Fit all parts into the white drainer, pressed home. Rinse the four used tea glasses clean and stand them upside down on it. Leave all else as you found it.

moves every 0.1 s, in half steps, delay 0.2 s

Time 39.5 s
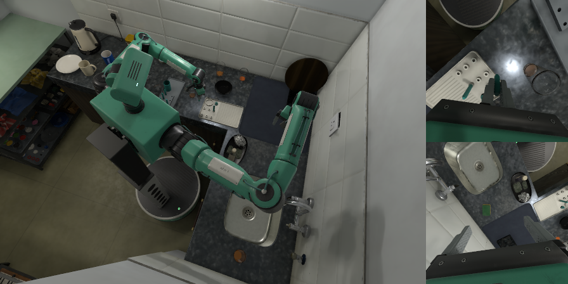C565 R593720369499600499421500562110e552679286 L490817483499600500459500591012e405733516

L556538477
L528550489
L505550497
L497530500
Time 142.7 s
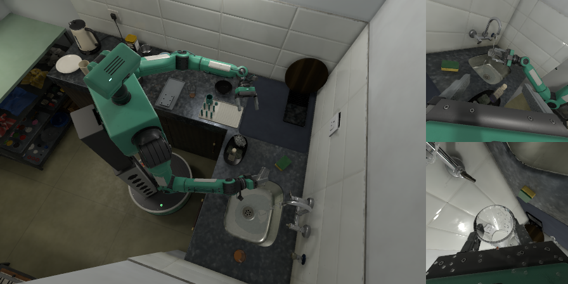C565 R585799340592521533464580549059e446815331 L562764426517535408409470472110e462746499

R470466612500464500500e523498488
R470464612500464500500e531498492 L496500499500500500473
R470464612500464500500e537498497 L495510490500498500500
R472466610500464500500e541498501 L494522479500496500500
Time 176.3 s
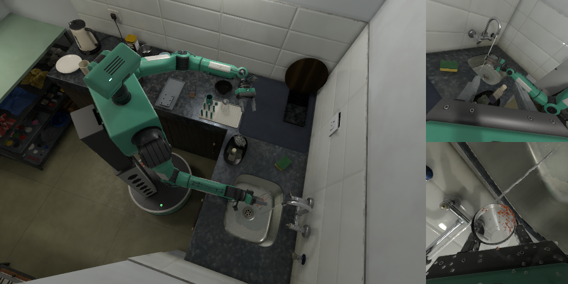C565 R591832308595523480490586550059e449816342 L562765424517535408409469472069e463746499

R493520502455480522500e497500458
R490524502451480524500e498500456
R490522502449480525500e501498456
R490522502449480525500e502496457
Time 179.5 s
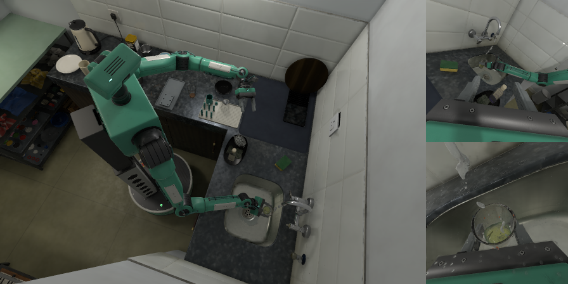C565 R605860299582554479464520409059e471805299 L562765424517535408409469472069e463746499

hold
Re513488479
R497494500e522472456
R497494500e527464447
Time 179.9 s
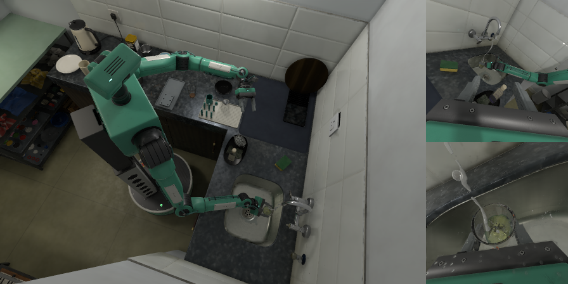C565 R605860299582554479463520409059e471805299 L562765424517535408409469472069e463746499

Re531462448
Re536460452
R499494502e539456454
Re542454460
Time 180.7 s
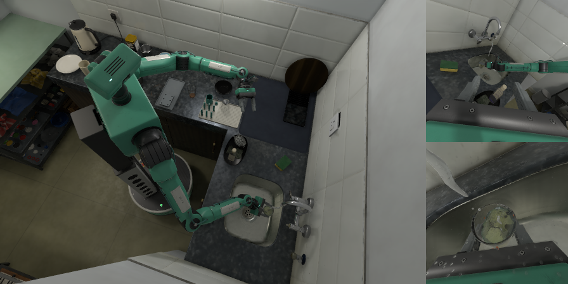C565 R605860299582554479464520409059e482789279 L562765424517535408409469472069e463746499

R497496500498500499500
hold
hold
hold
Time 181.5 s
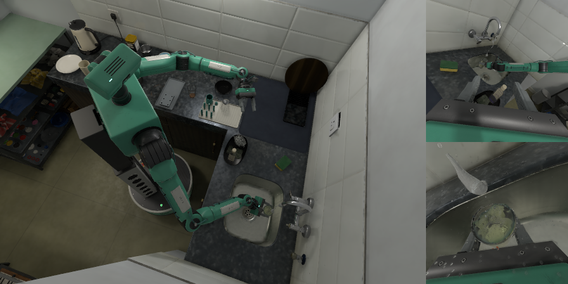C565 R605860299582554479464520409059e482789279 L562765424517535408409469472069e463746499

R461492512
R425488523503502500500
R421480527514508493500
R437470528528514489500
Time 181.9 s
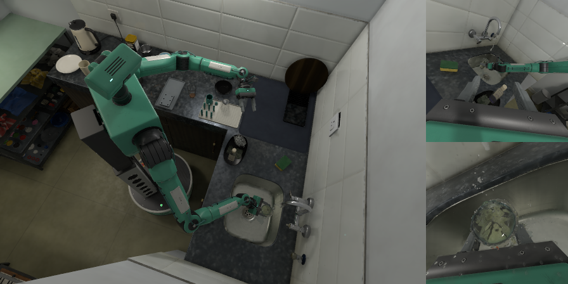C565 R600860300581554479463520409059e480789278 L562765424517535408409469472069e463746499

R462464523540520484500
R484462518548526481500
R494460516551528480500
R497458516552528482500
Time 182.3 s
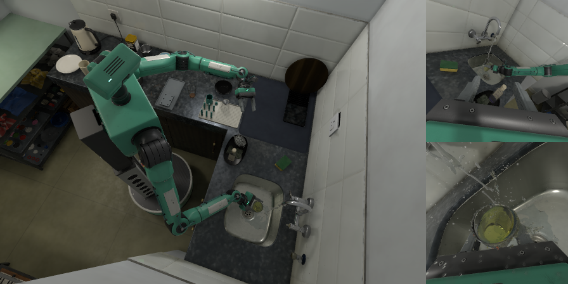C565 R588854306584552481455544422059e466792275 L562765424517535408409470472069e463746499

R495458515552528482500
R494460513551526480500
R496464507552524476500
R502470501552522473500
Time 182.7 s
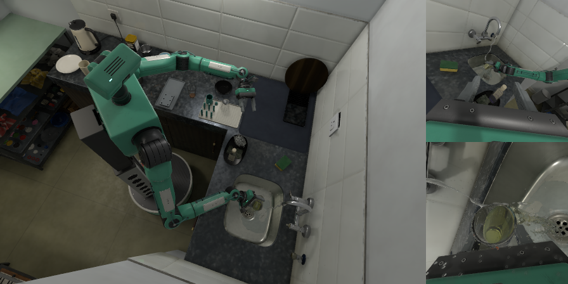C565 R588846309586547483450575457059e457799283 L562765424517535408409469472069e463746499

R504472501553522475500
R503470500553522475500
R503468500551520475500
R503470497552520473500
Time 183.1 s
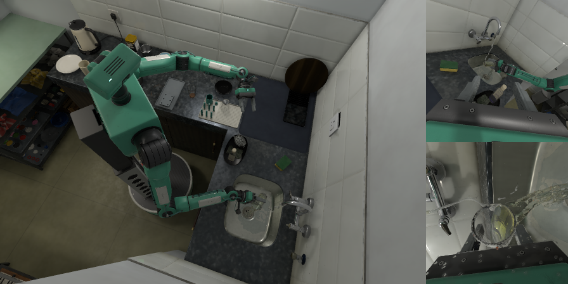C565 R589839309591537484462593500059e449807297 L562765424517535408409469472069e463746499

R503470497552522473500
R503474497551522475500
R501476498542518478500
R500482497533514483500
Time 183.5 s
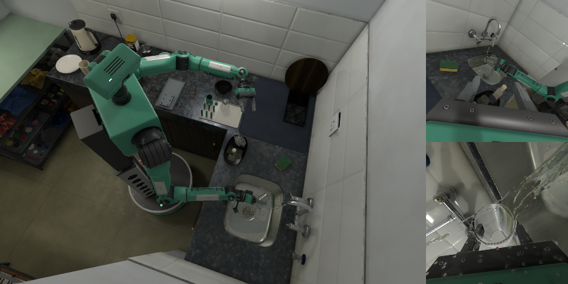C565 R591833308595525482484589542059e445813315 L562765424517535408409469472069e463746499

R498488499519508490500
hold
R497496500
R497498500497498500500
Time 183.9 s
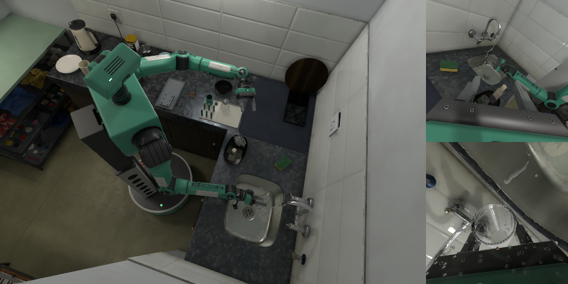C565 R591831308596520478497580561059e446815329 L562765424517535408409469472069e463746499

R496502502486494507500
R495510503473490513500
R495514503460484519500
R492522503451480524500
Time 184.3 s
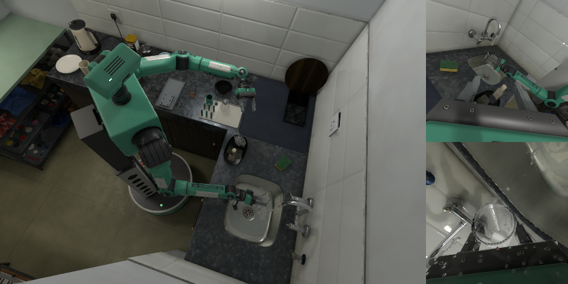C565 R591832308595522479493584554059e446815327 L562765424517535408409469472069e463746499

R493522505447478525500
R493522505447478525500
R492522503447478525500
R490524502448478527500e528468424
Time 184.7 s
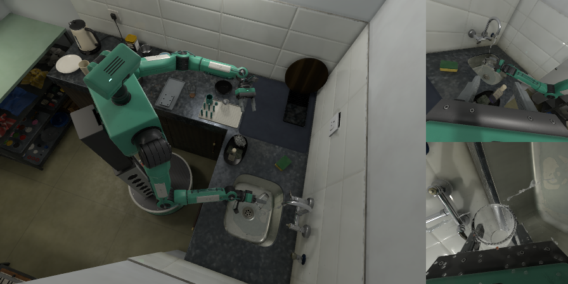C565 R590837309593532483471594518059e446812309 L562765424517535408409470472069e463746499

R490522502448478527500e534466432
R493522502448478524500e540464434
R495526496448476521500
R498532490449474520500
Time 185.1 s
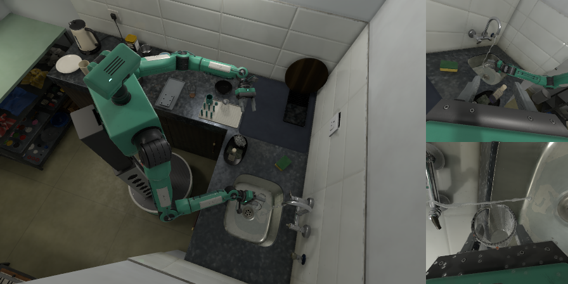C565 R588843309589543483454585474059e451805292 L562765424517535408409469472069e463746499

R500534487449474520500
R502534486448472518500
R502534486448472518500
R505532485450474518500
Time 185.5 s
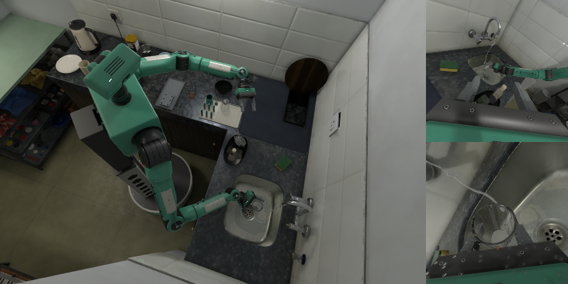C565 R589851307585550482452559435059e460797280 L562765424517535408409469472069e463746499

R524528481457476516500
R546522477466482513500
R565514474481490507500
R569504478
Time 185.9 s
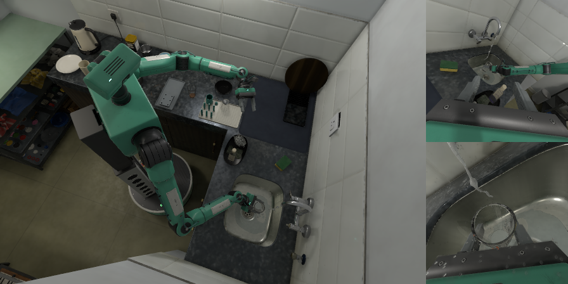C565 R593858303582553480462525411059e471790274 L562765424517535408409470472069e463746499

R543496487
hold
R496494502
hold
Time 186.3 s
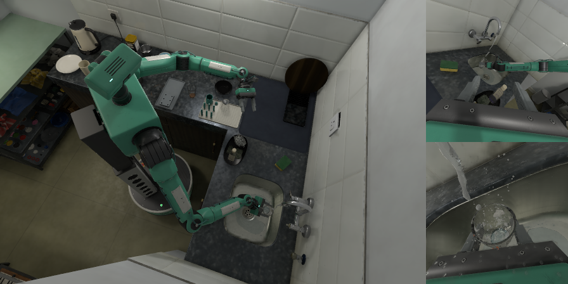C565 R605860299581554479463520409059e483788278 L562765424517535408409469472069e463746499

hold
hold
R497498500
hold
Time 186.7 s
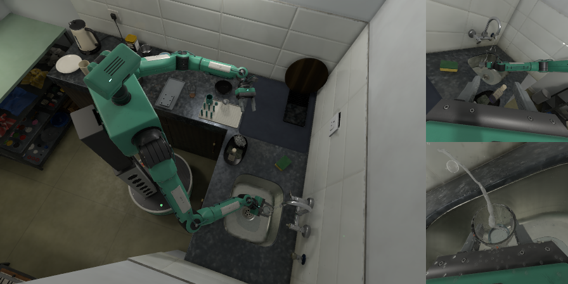C565 R605860299581554479463520409059e483788278 L562765424517535408409469472069e463746499

hold
hold
hold
hold
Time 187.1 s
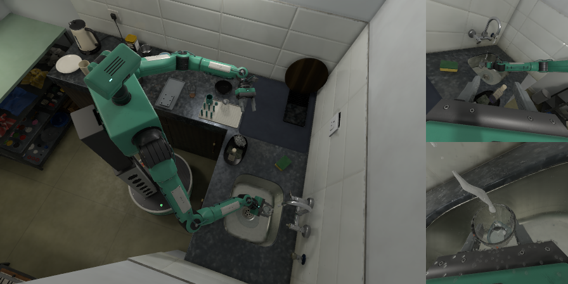C565 R605860299581554479463520409059e483788278 L562765424517535408409469472069e463746499

hold
hold
hold
hold
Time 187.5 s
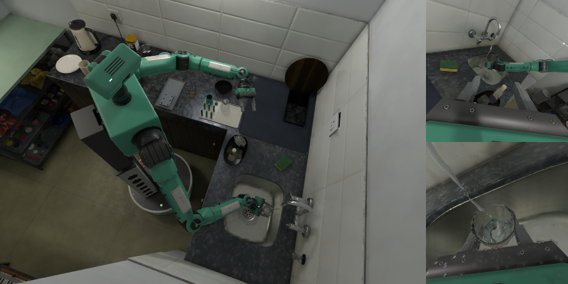C565 R605860299581554479463520409059e483788278 L562765424517535408409469472069e463746499

hold
hold
hold
R497494500
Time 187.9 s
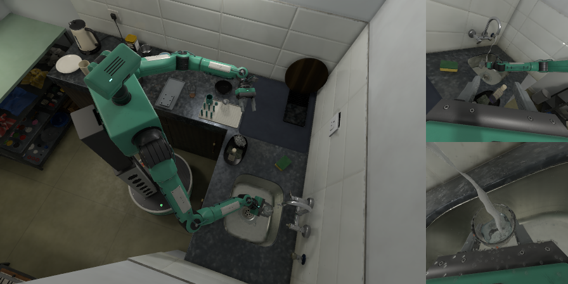C565 R605860299581554479463520409059e483788278 L562765424517535408409469472069e463746499

hold
R496494499
hold
hold
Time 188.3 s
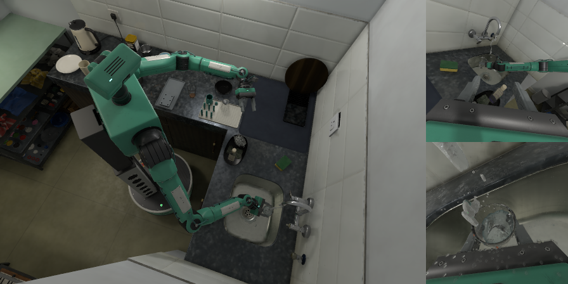C565 R605860299581554479463520409059e483788278 L562765424517535408409469472069e463746499

hold
hold
hold
hold
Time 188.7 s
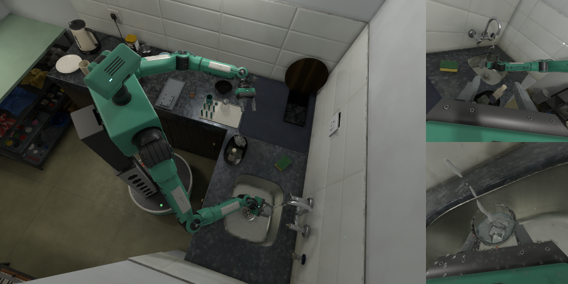C565 R604860299581554479463520409059e483788278 L562765424517535408409469472069e463746499

hold
R463492513
R428490523497500500500
R415484525485502505500
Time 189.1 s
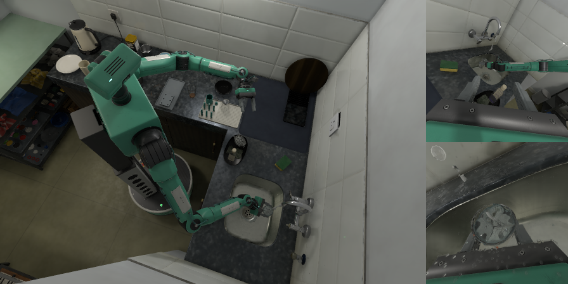C565 R604860299581554479463520409059e483788278 L562765424517535408409469472069e463746499

R424478522470502514500e482496487
R443474517453502521500
R460472513444504526500
R471466509440506527500
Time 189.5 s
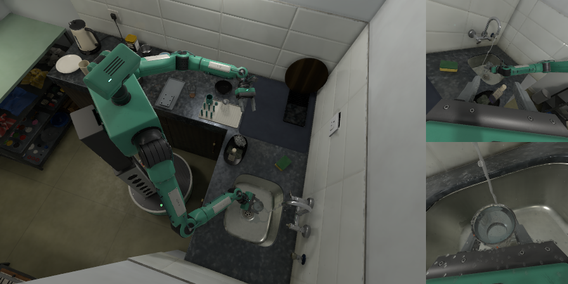C565 R587857304577556469462502408059e475787273 L562764424517535408409470472069e462746499

R471464509440506527500
R468464510440504527500
R467462511440504530500
R467462514443506533500
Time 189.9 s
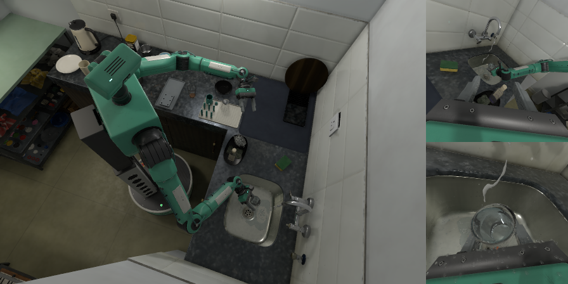C565 R580851306565550443464455419059e482787276 L562765424517535408409469472069e463746499

R466464515453510536500
R470482517487516539500
R476498516523524541500
R476504516543530539500e503514524
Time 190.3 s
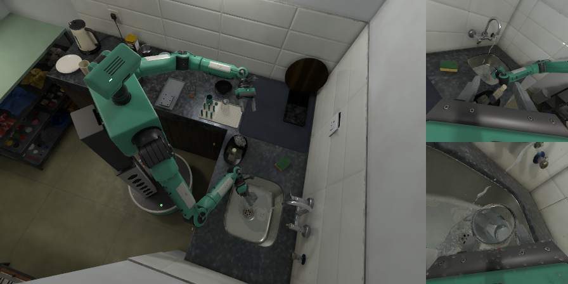C565 R573844309549541423477421443059e488789284 L562765424517535408409469472069e463746499

R477504520548530536500e500516524
R482504524554526526500e494516519
R488504526556526514500
R492504528558526503500
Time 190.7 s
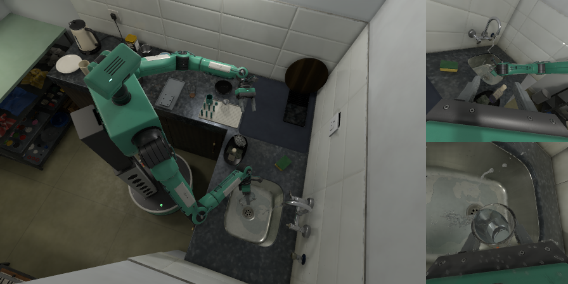C565 R569846313517574435483438424059e489792288 L562765424517535408409469472069e463746499

R497502529559526495500
R499500528560526491500
R502500528557526488500e456528515
R508498528554526477500e445532521
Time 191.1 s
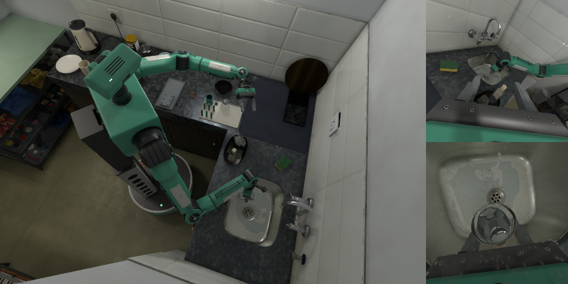C565 R568847319507596473467477409059e483796289 L562765424517535408409469472069e463746499

R513496524549524468500e434532522
R516494521544524461500
R518492518542526457500
R521490513539528454500
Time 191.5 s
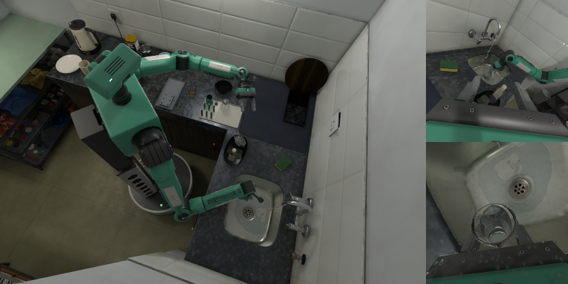C565 R571847325524596511450522416059e471802293 L562765424517535408409469472069e463746499

R524490502533532455500e429532558
R528490482519538456500e443532573
R534490463504546459500e457528584
R536490452495548459500e475526597
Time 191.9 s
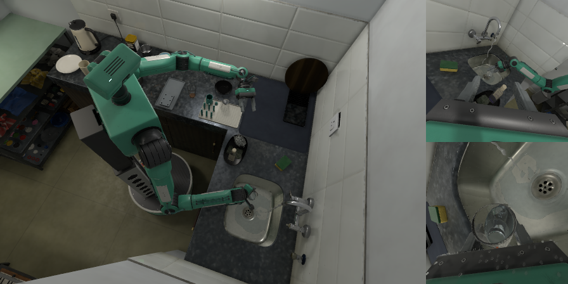C565 R576846326558577525446560440059e454809301 L562765424517535408409469472069e463746499

R536492449494550461500e489524614
R532490451497550463500e506520626
R528486458503546466500e520510628
R519480474522538469500
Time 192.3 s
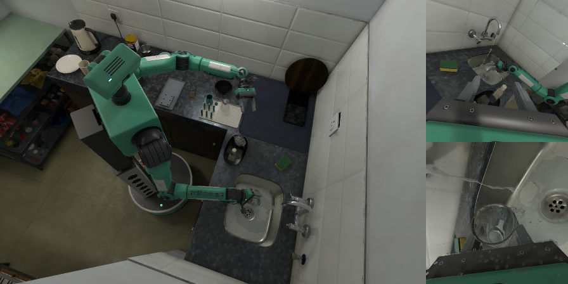C565 R584845314583556498448575459059e446814321 L562765424517535408409469472069e463746499

R511472493539528473500
R506470500549524473500
R506468500552522473500
R506470500552520473500
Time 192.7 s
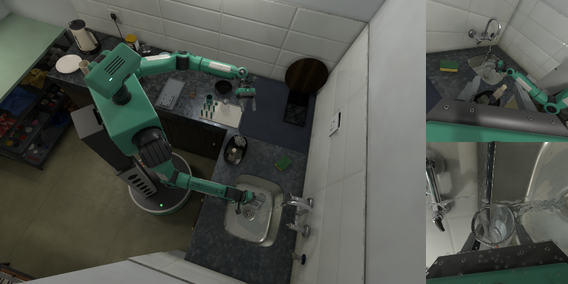C565 R588841309590540484459590490059e449816341 L562765424517535408409469472069e463746499

R506470500551520475500
R503472500551520475500e515496541
R504472498549520476500e516496543
R503474497542516478500e515496534
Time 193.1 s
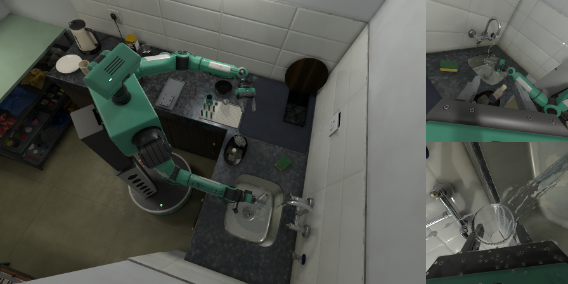C565 R590835309594528483479592533059e450815347 L562765424517535408409469472069e463746499

R500480497533512483500e512494526
R498488499518508492500e508496515
hold
hold
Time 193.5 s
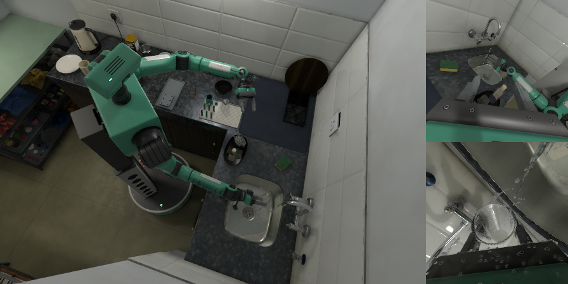C565 R591830308596520479497580560059e452814354 L562765424517535408409469472069e463746499

hold
hold
hold
R497468503500490500500
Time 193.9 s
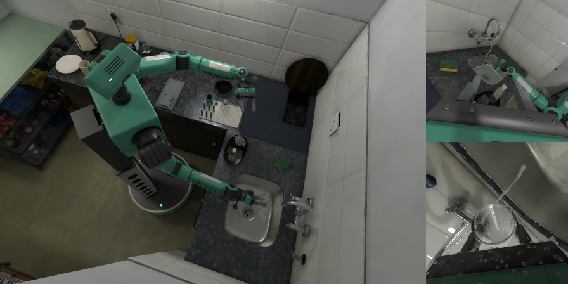C565 R591830308595520478497580560059e452814355 L562765424517535408409469472069e463746499

R499436507500480500500
R498412511501472498500
R495400525501466498500e493506431
R487408552498462499500e491504440
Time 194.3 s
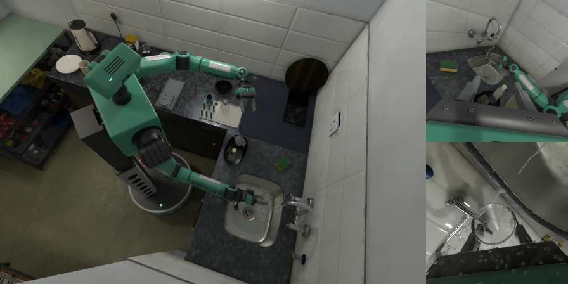C565 R591822309597520487491580560059e451815350 L562765424517535408409469472069e463746499

R482428579498462499500
R478446600500464500500
R476458608501464498500e489498472
R476464611501464498500e494498479
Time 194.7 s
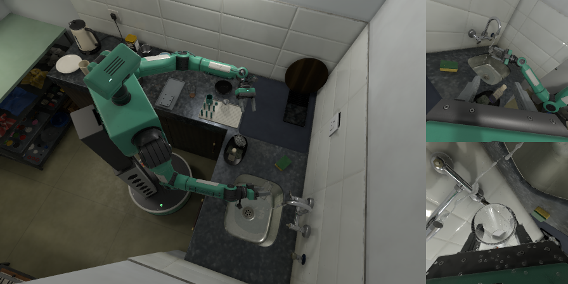C565 R589804322597521514475580555059e448816337 L562765424517535408409469472069e463746499

R473466611500464500500e500500482
R472466613500464500500e507500485
R472464613501466498500e513500488
R472462610500466497500e521500491
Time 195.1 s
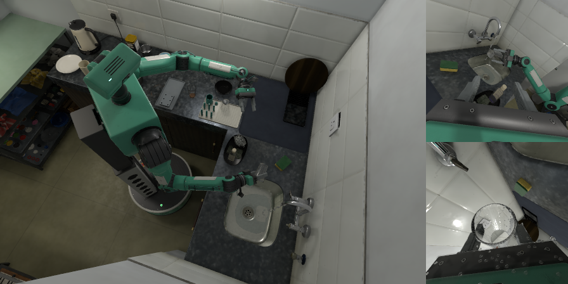C565 R583797346589521539461580546059e446816333 L562765424517535408409469472069e463746499

R472464610498464499500e529500493 L496500499500500500512
R472464610500464500500e535498496 L495510493500498500500
R472466610501464498500e538498501 L493522484500496500500
R470464609501466498500e544498506 L493528481500494500500
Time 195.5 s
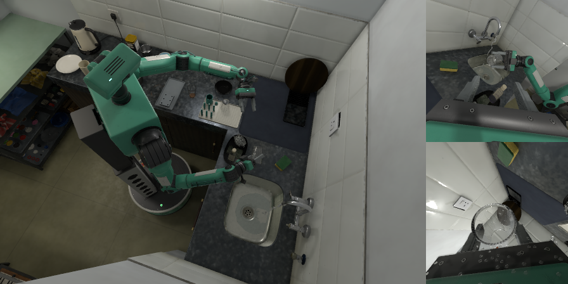C565 R577790371576521561451580534059e450816331 L562765424517535408409469472080e463746499

R470466603500466500500e548496509 L493526481500494500500
R474470589500472500500e545496512 L493514489
R481478565500480500500e535496511
R489486535500488500500
